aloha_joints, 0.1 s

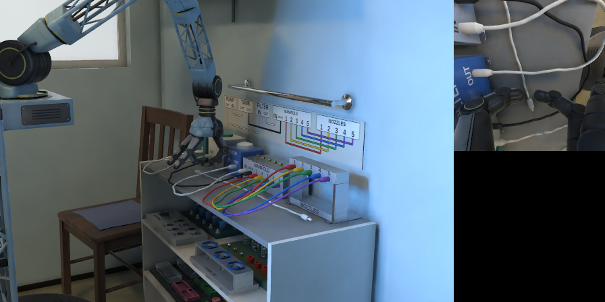R joints 38 52 35 114 126 -34 43, 636 -109 50, -2 0 -100, -99 14 2, 15, tips 0 -20 158, 30 123 158, 0 18 160, -30 125 157. Torso joints 537. Camera -269 -1702 491, 52 83 -21, 85 -53 0
[0.671, 0.900, 0.610, 1.985, 2.192, -0.595, 0.748, 0.10, 0.000, -0.020, 0.158, 0.030, 0.123, 0.158, 0.000, 0.018, 0.160, -0.030, 0.125, 0.157, 0.537]

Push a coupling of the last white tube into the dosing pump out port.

[0.665, 0.910, 0.615, 1.983, 2.174, -0.597, 0.719, 0.10, 0.000, -0.021, 0.158, 0.030, 0.126, 0.156, 0.000, 0.018, 0.160, -0.030, 0.125, 0.157, 0.537]
